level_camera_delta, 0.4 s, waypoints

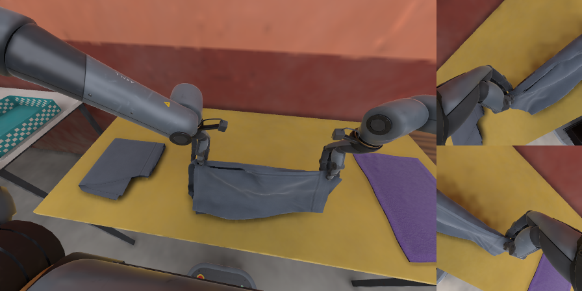R 340 436 263, -7 88 -46, 13 47 87, 1, tips 17 40 122, 24 57 124, 6 58 124, -13 53 121. L -57 433 309, -8 88 -47, -14 -47 -87, 0, tips 18 -45 120, 25 -60 124, 6 -61 124, -13 -57 121. Base. Head 9 49. Camera 828, 0 75 66, 100 0 0

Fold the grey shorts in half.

R508532547504500499499t503525488i499484493m500492496r500500500 L506531548504499499500t502483492i499515494m500507497r500500500 B500500500 E500500
